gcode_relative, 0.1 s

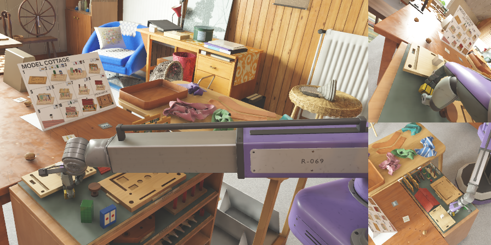R 590 634 36, 0 0 -100, 100 2 0, 24, tips 15 28 122, 24 67 123, 7 67 123, -8 32 78, -18 32 70. Base. Camera -254 709 692, 80 -42 -43, -42 -90 10

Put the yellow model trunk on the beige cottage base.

G91 G1 X0.0 Y0.0 Z0.0 A0.0 B0.0 C0.0 S23.1
M100 (thumb) 0.0 2.9 -0.1
M100 (index) 0.4 -1.3 0.0
M100 (middle) -0.3 -1.3 -0.2
